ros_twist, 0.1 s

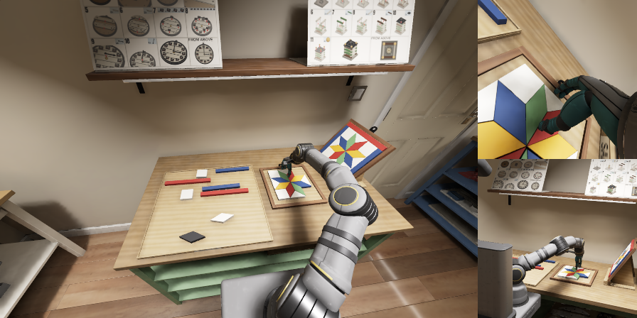R 614 -188 36, -13 0 -99, 99 1 -13, 59, tips 13 4 104, 20 75 105, 5 76 105. Base. Camera 25 147 645, 76 -10 -64, -12 -99 0

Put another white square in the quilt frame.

twist: {linear: {x: 0.001, y: 0.011, z: 0.069}, angular: {x: 0.00, y: 0.00, z: 0.00}}
gripper: {position: 0.061}
thumb: {thumb_x: 0.000, thumb_y: -0.019, thumb_z: 0.000}
index: {index_x: 0.000, index_y: 0.012, index_z: 0.008}
middle: {middle_x: 0.000, middle_y: 0.009, middle_z: 0.000}
cmd_vel: {linear: {x: 0.000, y: 0.000}, angular: {z: 0.00}}
